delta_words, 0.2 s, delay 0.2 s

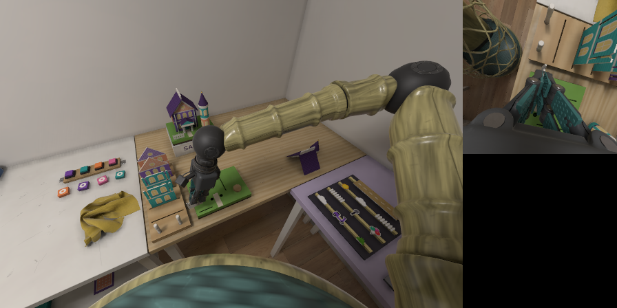R -112 511 310, -25 96 -9, -43 -3 90, 2. Base. Head 5 45. Camera 618, 0 70 71, 100 0 0

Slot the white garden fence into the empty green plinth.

R right 32 down 23 away 5 tipaway 1 tipright 2 close 2 B500500500
